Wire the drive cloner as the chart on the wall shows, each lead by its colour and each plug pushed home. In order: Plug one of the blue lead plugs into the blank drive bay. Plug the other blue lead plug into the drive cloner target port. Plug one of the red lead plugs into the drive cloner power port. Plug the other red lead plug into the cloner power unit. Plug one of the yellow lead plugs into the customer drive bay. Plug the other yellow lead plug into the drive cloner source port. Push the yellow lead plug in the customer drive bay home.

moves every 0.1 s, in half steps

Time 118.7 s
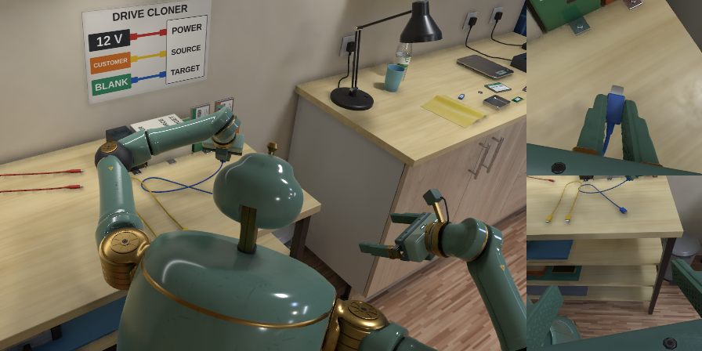C535 R581679469439550561566489574110e630686373 L495719588502583555600500496016e430690530

L487496532502462501500e533464503
L487498532502464501500e539472505
L487496532502462501500e543474505
L488500530500462500500e546474503
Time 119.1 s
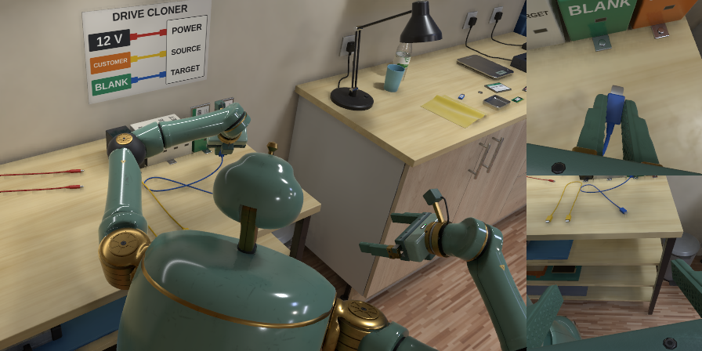C535 R581679469439550562566489574110e630686373 L493719595487583554597501523016e438684530

L489498528500462500500e548472500
L488496523502462501500e550474499
L490496520502462501500e549480496
L490498515502464501500e552484499
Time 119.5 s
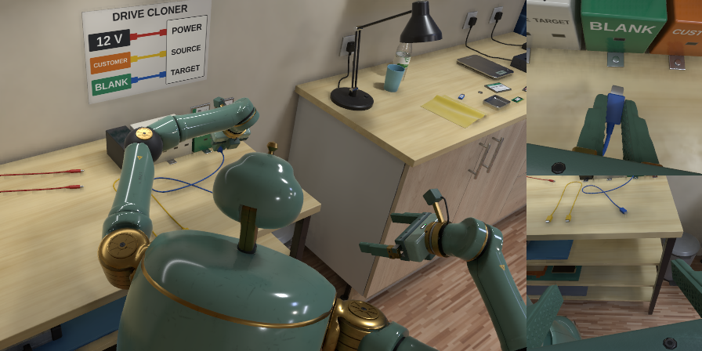C535 R581679469439550562566489574110e630685373 L491719600472583548587501549016e448679530

L489500517502470501500
L486502529502484501500
L482508538500494500500
L479510537
